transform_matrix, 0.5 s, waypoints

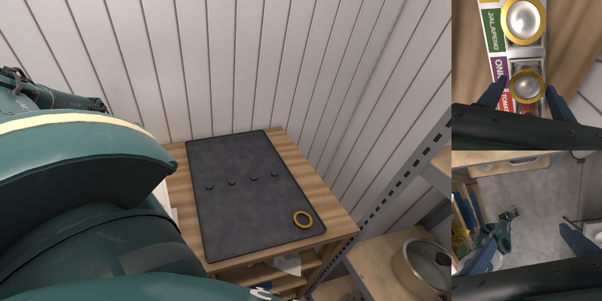R 113 -427 437, 0 0 -100, -34 -94 0, 110. L 123 755 93, -5 2 -100, 34 94 0, 69. Base. Head 50 42. Camera 83 64 633, 48 57 -67, 77 -64 0
right matrix: 0.942 -0.336 -0.001 0.113 -0.336 -0.942 0.000 -0.427 -0.001 0.001 -1.000 0.437; gripper: 0.110
left matrix: -0.938 0.342 -0.055 0.123 0.341 0.940 0.022 0.755 0.059 0.002 -0.998 0.093; gripper: 0.069
base: 0.000 0.000 0.000
head: 0.872 0.731

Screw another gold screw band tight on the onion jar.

right matrix: 0.942 -0.336 -0.002 0.113 -0.336 -0.942 0.000 -0.427 -0.002 0.001 -1.000 0.437
left matrix: -0.989 -0.149 -0.001 0.122 -0.149 0.989 0.000 0.755 0.001 0.000 -1.000 0.093; gripper: 0.046
head: 0.870 0.731
